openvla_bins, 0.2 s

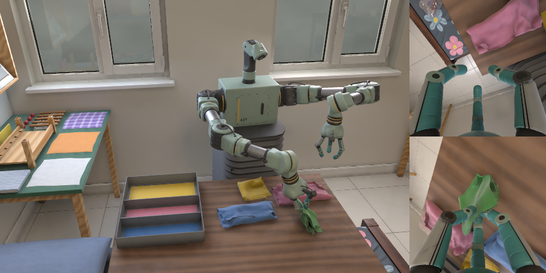R 381 277 1355, 40 79 47, -91 41 8, 0, tips 0 -12 148, 6 4 148, -4 3 149. L 544 73 1519, 2 88 47, -99 9 -14, 46, tips 0 31 147, 27 -15 147, -27 -16 147. Base. Camera 973, -2 -88 -47

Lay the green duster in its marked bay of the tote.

128 128 128 128 128 128 66 128 128 128 128 128 128 128 128 128 128 128 128 128 128 128 83 128 128 128 128 128 128 128 128 128 128 128 128
